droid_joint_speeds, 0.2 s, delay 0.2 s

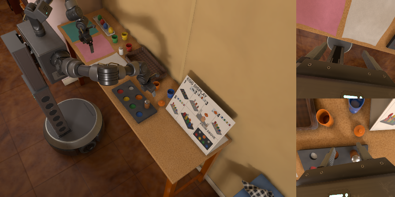R joints -28 119 4 103 -47 11 112, 466 -585 111, 23 -3 -97, 12 -99 6, 65. L joints 137 -9 -105 120 -45 29 -136, 313 -45 203, 0 0 -100, 0 -100 0, 110. Torso joints 676. Camera -174 -1389 1486, 35 46 -82, 80 -60 1

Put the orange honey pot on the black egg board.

[-0.33, 0.26, 0.13, -0.19, 0.14, 0.25, -0.41, 0.41, 0.00, 0.00, 0.00, -0.01, 0.00, 0.00, 0.00, 0.00, 0.000]
